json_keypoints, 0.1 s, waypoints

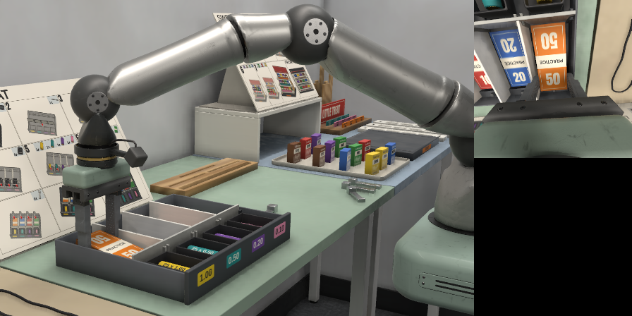R 542 465 51, 0 1 -100, 0 100 1, 55. Base. Camera -153 1224 415, 49 -84 -22, -86 -50 2
{"arm": {"points": [542.2, 464.3, 171.4, 541.9, 427.6, 51.1, 542.0, 502.8, 51.7]}, "base": [0.0, 0.0, 0.000]}

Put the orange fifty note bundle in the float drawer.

{"arm": {"points": [541.9, 463.9, 163.4, 541.5, 432.9, 43.0, 541.5, 498.1, 43.8]}, "base": [0.0, -0.4, 0.000]}
